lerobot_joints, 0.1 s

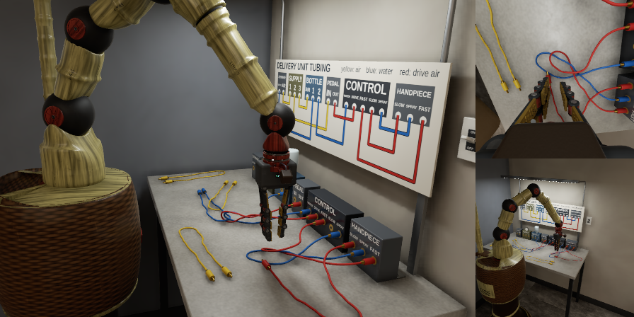R joints 32 21 29 95 0 35 -116, 507 -295 101, 1 0 -100, 99 -10 1, 24. Torso joints 258. Base. Camera 128 -1084 516, 32 91 -26, 94 -33 2
{"j1.pos": 32.0, "j2.pos": 20.8, "j3.pos": 28.7, "j4.pos": 94.6, "j5.pos": 0.5, "j6.pos": 34.9, "j7.pos": -116.4, "grip.pos": 18, "t1.pos": 257.5, "forward.pos": 0.0, "left.pos": 0.0, "turn_left.pos": 0.0}

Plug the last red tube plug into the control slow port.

{"j1.pos": 32.6, "j2.pos": 19.0, "j3.pos": 29.9, "j4.pos": 97.3, "j5.pos": 0.5, "j6.pos": 33.5, "j7.pos": -124.0, "grip.pos": 18, "t1.pos": 257.5, "forward.pos": 0.0, "left.pos": 0.0, "turn_left.pos": 0.0}
